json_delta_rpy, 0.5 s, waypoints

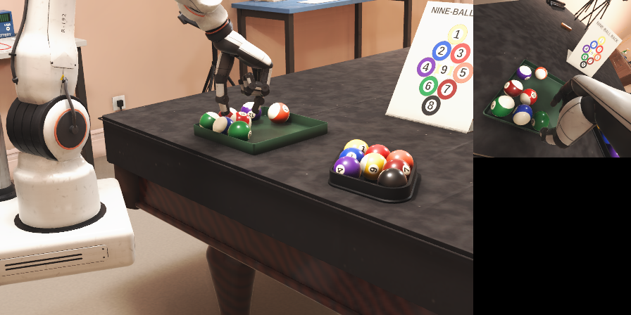R 505 336 96, -11 -3 -99, 96 26 -11, 39, tips 21 25 176, 22 108 178, 9 62 105, -14 57 94, -31 55 84. Camera 96 -1301 534, 22 92 -32, 97 -25 -5

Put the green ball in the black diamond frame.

{"arm": {"position": {"x": -4.6, "y": 0.0, "z": -45.4}, "thumb": {"thumb_x": 0.0, "thumb_y": -0.5, "thumb_z": 0.0}, "index": {"index_x": 0.1, "index_y": 0.6, "index_z": 0.0}, "middle": {"middle_x": 0.0, "middle_y": 0.1, "middle_z": -0.6}, "little": {"little_x": 0.3, "little_y": -0.1, "little_z": 0.0}}}
